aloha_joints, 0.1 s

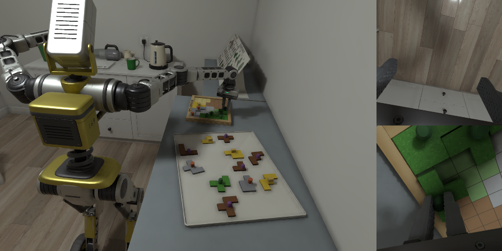R joints 89 19 92 49 89 88 129, 453 -597 48, 0 0 -100, 29 96 0, 14. L joints 116 48 -102 91 -73 97 -138, 469 254 195, 0 0 -100, 0 100 0, 110. Torso joints 368. Base. Camera -693 -462 644, 84 5 -54, 9 -99 4
[2.019, 0.837, -1.777, 1.581, -1.272, 1.698, -2.408, 1.00, 1.558, 0.332, 1.613, 0.848, 1.556, 1.531, 2.260, 0.13, 0.368, 0.000, 0.000, 0.000]

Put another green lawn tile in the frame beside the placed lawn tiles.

[2.019, 0.837, -1.777, 1.582, -1.272, 1.698, -2.408, 1.00, 1.557, 0.332, 1.613, 0.854, 1.556, 1.530, 2.242, 0.00, 0.368, 0.000, 0.000, 0.000]
